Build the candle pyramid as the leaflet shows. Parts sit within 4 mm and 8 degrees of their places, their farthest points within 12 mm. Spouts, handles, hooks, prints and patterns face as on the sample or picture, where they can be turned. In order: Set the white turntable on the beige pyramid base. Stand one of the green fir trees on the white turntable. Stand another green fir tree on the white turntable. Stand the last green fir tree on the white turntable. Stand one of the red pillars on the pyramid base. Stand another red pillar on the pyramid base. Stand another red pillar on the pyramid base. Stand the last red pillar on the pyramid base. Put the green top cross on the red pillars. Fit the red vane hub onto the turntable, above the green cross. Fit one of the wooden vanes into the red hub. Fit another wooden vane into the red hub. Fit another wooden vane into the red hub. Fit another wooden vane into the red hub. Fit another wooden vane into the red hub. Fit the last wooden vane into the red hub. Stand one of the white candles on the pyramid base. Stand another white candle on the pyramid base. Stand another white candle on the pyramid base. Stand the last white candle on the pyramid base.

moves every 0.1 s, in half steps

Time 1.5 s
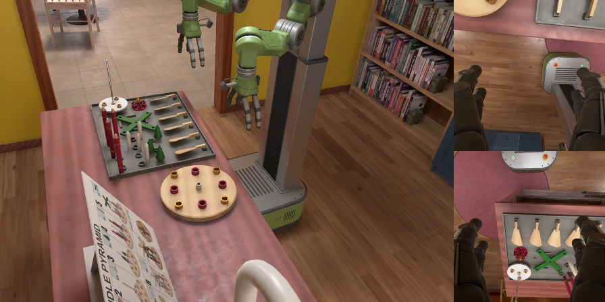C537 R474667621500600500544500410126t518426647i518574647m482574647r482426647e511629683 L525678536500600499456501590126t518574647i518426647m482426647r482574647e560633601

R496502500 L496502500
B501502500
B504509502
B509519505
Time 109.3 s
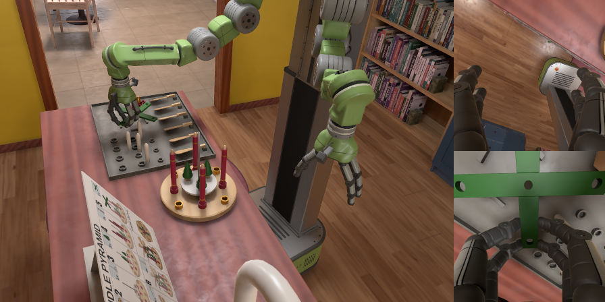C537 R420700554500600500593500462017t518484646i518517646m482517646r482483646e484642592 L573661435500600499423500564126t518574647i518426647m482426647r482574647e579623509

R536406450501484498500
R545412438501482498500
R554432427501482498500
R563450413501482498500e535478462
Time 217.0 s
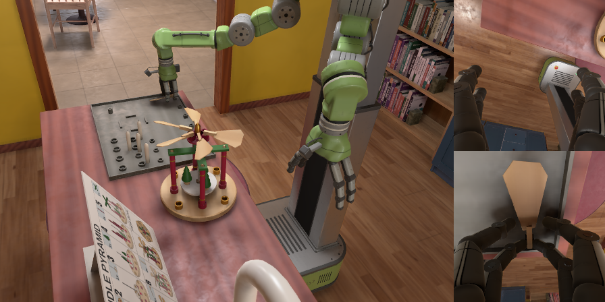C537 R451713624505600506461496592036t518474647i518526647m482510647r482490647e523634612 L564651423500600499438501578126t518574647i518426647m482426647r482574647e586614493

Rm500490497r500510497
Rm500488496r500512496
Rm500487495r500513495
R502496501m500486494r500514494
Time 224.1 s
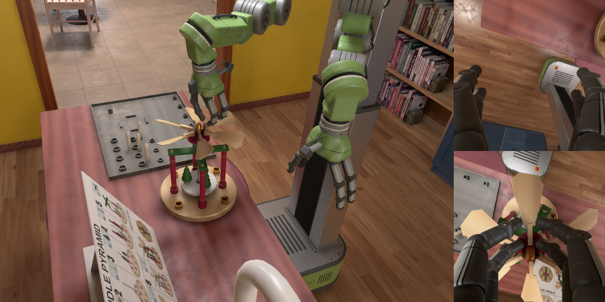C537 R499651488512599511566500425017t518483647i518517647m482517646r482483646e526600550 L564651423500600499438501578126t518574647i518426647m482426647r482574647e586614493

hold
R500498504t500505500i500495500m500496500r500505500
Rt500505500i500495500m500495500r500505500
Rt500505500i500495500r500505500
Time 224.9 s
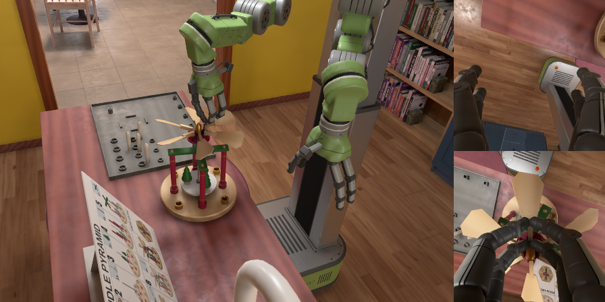C537 R499651488512599511566500425000t518494647i518507648m482508647r482494647e526600550 L564651423500600499438501578126t518574647i518426647m482426647r482574647e586614493

R502502501t500505497i500492496m500494497r500507497
R502506501502500501500t500505498i500492497
R501512503
R500516504501500498500m500495498
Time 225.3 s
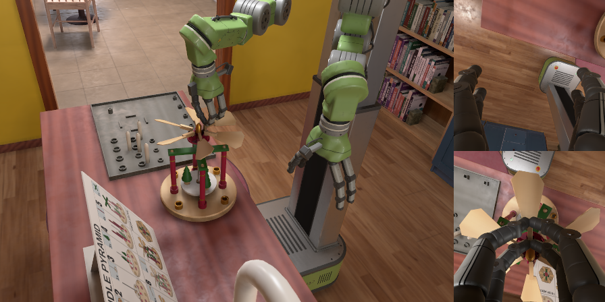C537 R499652488512599511566501425000t518494647i518506647m482507646r482495646e526600549 L564651423500600499438501578126t518574647i518426647m482426647r482574647e586614493

R501524507502500496500
R501528507504500495500i500493497
R501530507506500496500t500504498r500505498
R501528507506500496500i500494497
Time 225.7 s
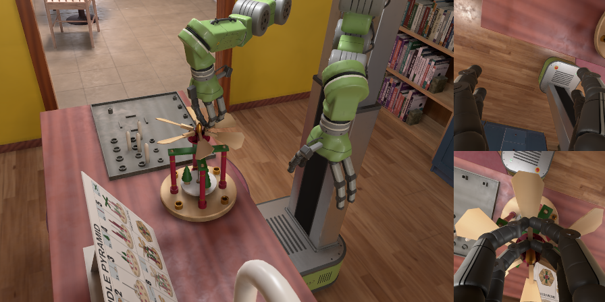C537 R499654488513598512566500425000t518494647i518506647m482507646r482495646e525601549 L564651423500600499438501578126t518574647i518426647m482426647r482574647e586614493

R503528510m500495499
R501522507503500497500r500505499
R500508504500500500500
R498494504499500502500t500503498
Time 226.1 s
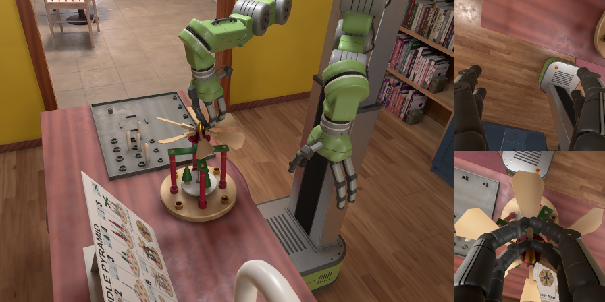C537 R499654488513598512567500425000t518494647i518507647m482507646r482495646e526601549 L564651423500600499438501578126t518574647i518426647m482426647r482574647e586614493

R500484504499500502500r500504499
R503474503i500495497
R505470504
R504474506m500496498
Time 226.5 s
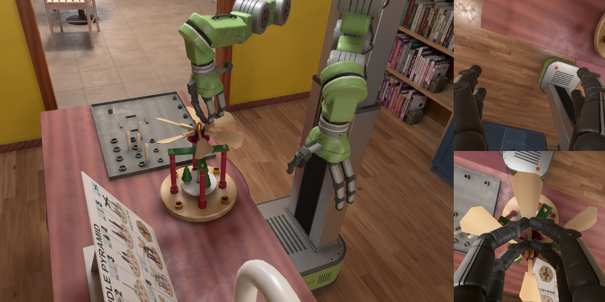C537 R499650488512599511567500425000t518494646i518506647m482507646r482495646e526599550 L564651422500600499438501578126t518574647i518426647m482426647r482574647e586614493

R502486505i500495498
hold
hold
R496492498499506502500t500503498i500495498
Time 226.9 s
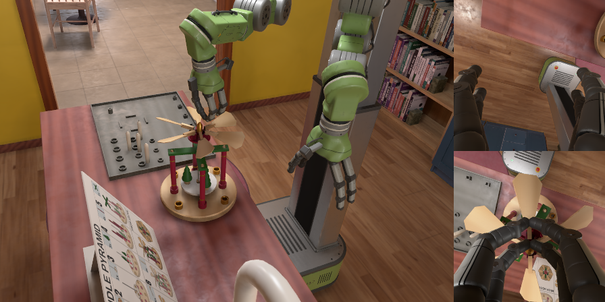C537 R499648488512599511567500425000t518494646i518507647m482507646r482495646e526597549 L564651423500600499438501578126t518574647i518426647m482426647r482574647e586614493

R494484498498516504500t500499499i500499499m500499499r500500499
R491482494500530506500t500491500i500507500m500506500r500492500
R489486491498542510500t500487500i500513500m500511500r500487500
R486488488497552514500t500489501i500513501m500511501r500488501
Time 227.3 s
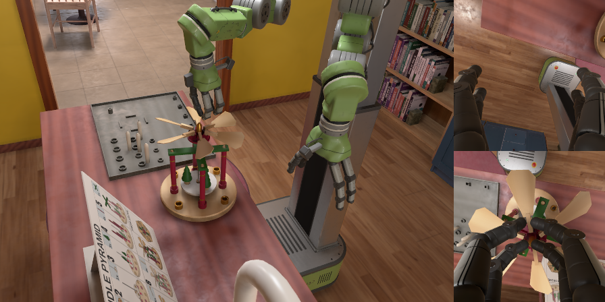C537 R496646486510599509551503414010t518486646i518512646m482512646r482489646e526595549 L564651423500600499438501578126t518574647i518426647m482426647r482574647e586614493

R484492487495558513500i500508500
R485494490494556510500i500503500r500497500
R487494490494552510500m500501500
R488496493494542509500t500501500
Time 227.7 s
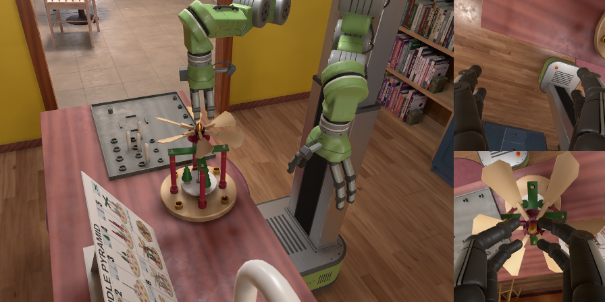C537 R493645483504600503513502401023t518480647i518519647m482519647r482481647e526594549 L564651423500600499438501578126t518574647i518426647m482426647r482574647e586614493

R491496494495534507500i500499500e499506497
R494496498496524505500
R496496498498516504500m500499500r500501500
R498496499499508502500i500499500
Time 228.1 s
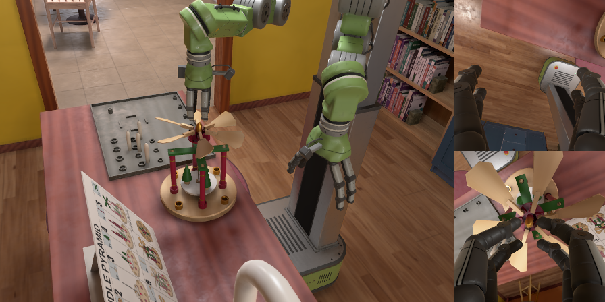C537 R491644482500600500494500400021t518482647i518519647m482519647r482481646e526595549 L564651423500600499438501578126t518574647i518426647m482426647r482574647e586614493

R501498503
hold
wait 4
R503498503
hold
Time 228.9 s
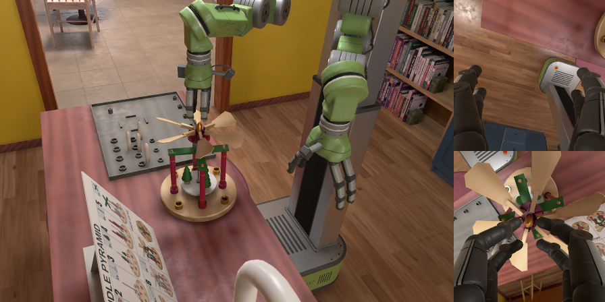C537 R491644481500600500493500400020t518482647i518518647m482518647r482482646e526595549 L564651423500600499438501578126t518574647i518426647m482426647r482574647e586614493

hold
hold
R502512505
R503526508498502499500
R503534508
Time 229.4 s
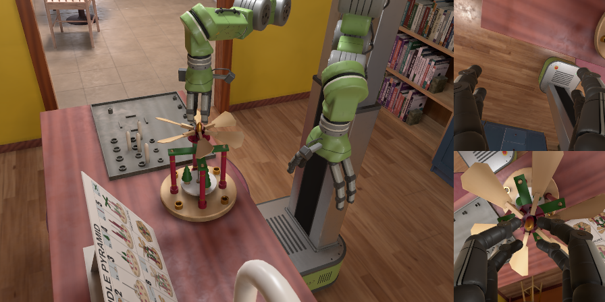C537 R491648482500600500492500400020t518482647i518518647m482518647r482482646e526597550 L564651423500600499438501578126t518574647i518426647m482426647r482574647e586614493

R502532505
R501528503
R501522503
R500522504
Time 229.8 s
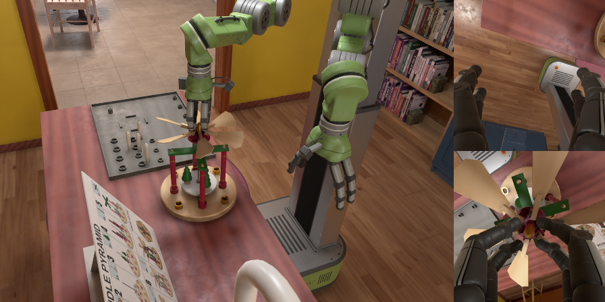C537 R491653482500600500492500400020t518482647i518518647m482518646r482482646e526600550 L564651423500600499438501578126t518574647i518426647m482426647r482574647e586614493

R502526505502500501500
R502520505
R502518505503500499500
R498518504m500502501
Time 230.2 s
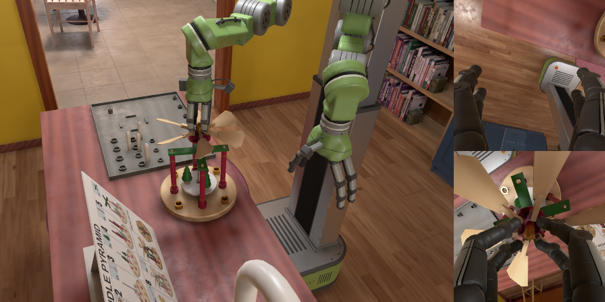C537 R491654482500600500492500400020t519482646i518518647m482517645r482482646e526601550 L564651423500600499438501578126t518574647i518426647m482426647r482574647e586614493

R497518501m500502502
Rt500501500m500503502
R502516505
R504508506m500503503
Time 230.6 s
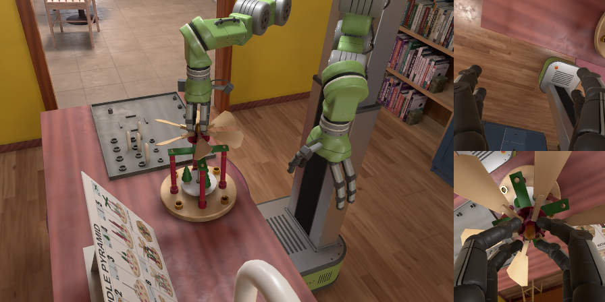C537 R491654481500600500492500400020t519482646i518518647m482517645r482482646e526600549 L564651423500600499438501578126t518574647i518426647m482426647r482574647e586614493

R502496505500500500500t499500501
R500484504
R500470504
R503452503m500499499
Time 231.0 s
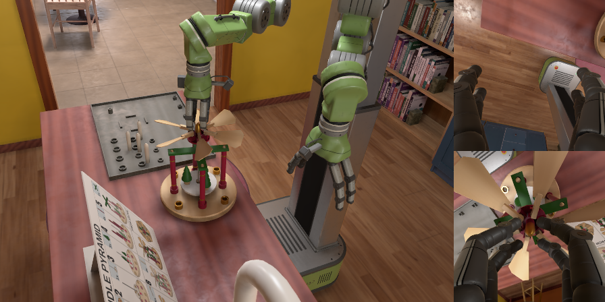C537 R491650481500600500492500400020t518482647i518518647m482520648r482482646e526599550 L564651423500600499438501578126t518574647i518426647m482426647r482574647e586614493

R503448503
R502464505
R502486505
hold
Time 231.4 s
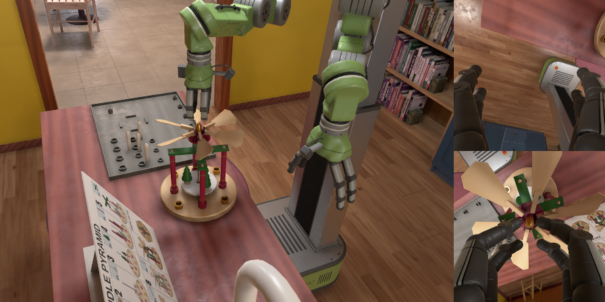C537 R491644482500600500492500400020t518482647i518518647m482518647r482482646e526595550 L564651423500600499438501578126t518574647i518426647m482426647r482574647e586614493

hold
hold
hold
hold
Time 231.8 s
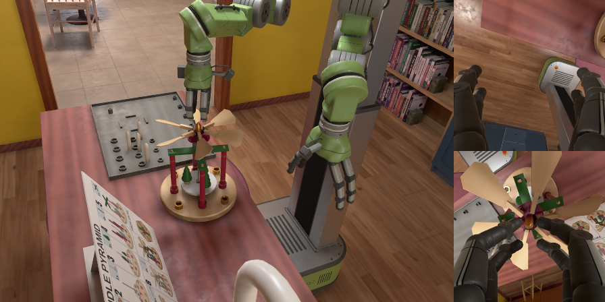C537 R491644481500600500492500400020t518482647i518518647m482518647r482482646e526594549 L564651423500600499438501578126t518574647i518426647m482426647r482574647e586614493

hold
R492494514497498501500r500499500
R483492526495496502500t501497499i500503500m500503499r500497500
R468500547493492506500e496536537
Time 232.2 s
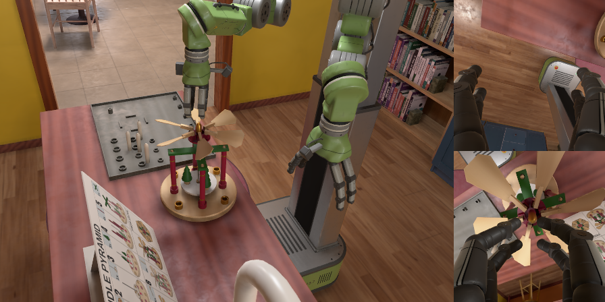C537 R489643483499600498493498400021t518482647i518518647m482519647r482481646e526596552 L564651423500600499438501578126t518574647i518426647m482426647r482574647e586614493

R454510565492488510500m500502500e496556552 Le499500497
R439518585490484513500t500499500
R431522595489482517500
R431534600489480517500
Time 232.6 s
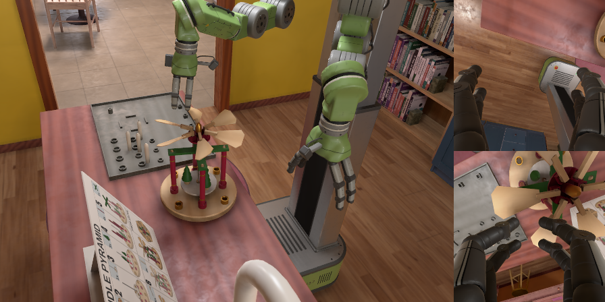C537 R476648502489599490506490401026t519479646i518521647m482521647r482479647e526608565 L564651423500600499438501578126t518574647i518426647m482426647r482574647e586614493

R434544594492480520500
R440566584494482521500
R446584573495482522500
R450594570497482524500
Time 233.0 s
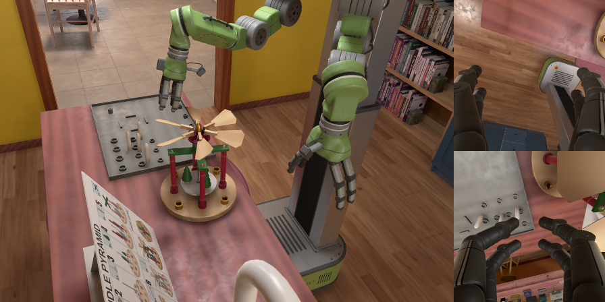C537 R463662518477596483522488403026t519479646i518521647m482521647r482479647e529624580 L564651423500600499438500578126t518574647i518426647m482426647r482574647e586614493

R450596570498482527500
R452594569500484526500
R454590565503484525500
R460582557503486525500
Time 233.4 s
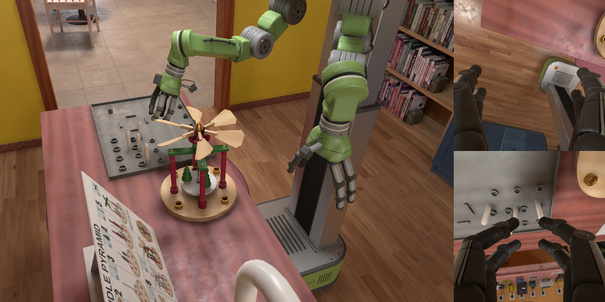C537 R453681532463591480535493406026t519479646i518521647m482521647r482479647e535637591 L564651423500600499438501578126t518574647i518426647m482426647r482574647e586614493

R465574544502488522500
R471562525502492516500
R475550509502496512500
R480536501501498507500
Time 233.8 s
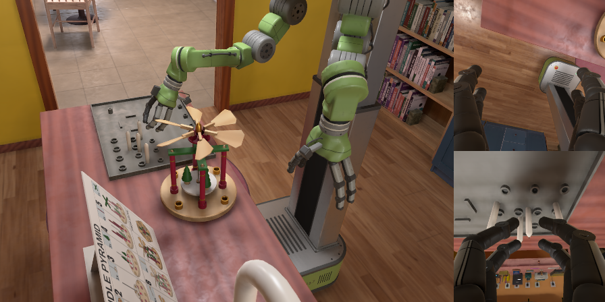C537 R447693537455587479540499408026t519479646i518521647m482521647r482479647e538642595 L564651423500600499438501578126t518574647i518426647m482426647r482574647e586614493

R488526497
R494512498
R500504500499500502500
hold
